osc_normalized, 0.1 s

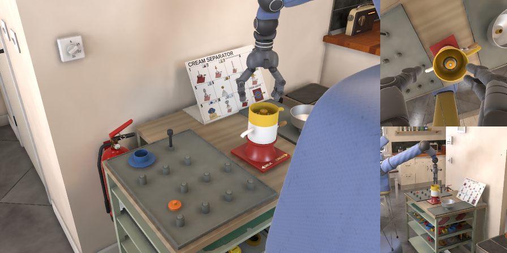R 710 -164 274, 1 1 -100, -28 -96 -1, 99, tips 0 -61 177, 15 60 178, -15 60 178. Base. Camera -288 521 849, 80 -33 -51, -39 -92 -3

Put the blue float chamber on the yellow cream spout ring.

[0.050, 0.136, -0.028, 0.002, 0.000, -0.040, -0.10, 0.000, 0.000, 0.000, 0.000, -0.023, 0.000, 0.000, -0.023, 0.000, 0.000, 0.000, -0.001]
